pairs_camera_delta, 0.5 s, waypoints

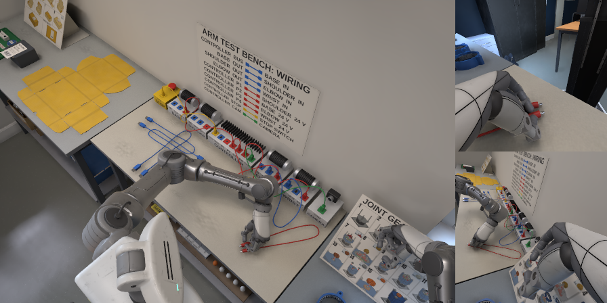R 416 274 969, -34 60 73, -8 -79 61, 10, tips 17 32 122, 18 69 123, 7 47 80, -11 43 71. L 65 339 1313, -46 66 60, -34 -75 57, 0, tips 18 -39 122, 19 -62 123, 7 -47 80, -11 -44 71. Base. Camera 2058, 0 -61 -79

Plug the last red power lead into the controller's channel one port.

R: position x=+0 y=+0 z=+0 thumb thumb_x=+0 thumb_y=+0 thumb_z=+0 index index_x=+0 index_y=+0 index_z=+0 middle middle_x=+0 middle_y=+0 middle_z=+0 ring ring_x=+0 ring_y=+0 ring_z=+0 | L: position x=-4 y=-17 z=+13 rotation rx=+0.1 ry=+9.9 rz=+13.0 grip=+1 thumb thumb_x=+0 thumb_y=+0 thumb_z=+0 index index_x=-1 index_y=+0 index_z=+0 middle middle_x=+0 middle_y=+0 middle_z=+0 ring ring_x=+0 ring_y=+0 ring_z=+0 | base forward=+0 left=+0 turn_left=+0.0
